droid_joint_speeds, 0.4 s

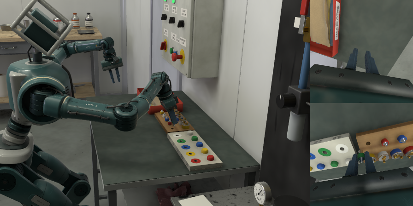R joints 81 25 -71 82 63 -92 51, 594 -120 71, 34 -1 -94, -1 100 -1, 18. L joints 118 76 -100 119 -84 93 -46, 402 333 143, 21 0 -98, -98 0 -21, 20. Torso joints 245. Base. Camera 138 -1499 679, 24 91 -34, 97 -25 1

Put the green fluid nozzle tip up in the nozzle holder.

[-0.07, 0.34, 0.08, 0.14, 0.05, 0.04, -0.20, 0.86, 0.00, 0.00, 0.00, 0.00, 0.00, 0.00, 0.00, 0.82, 0.000, 0.000, 0.000, 0.000]
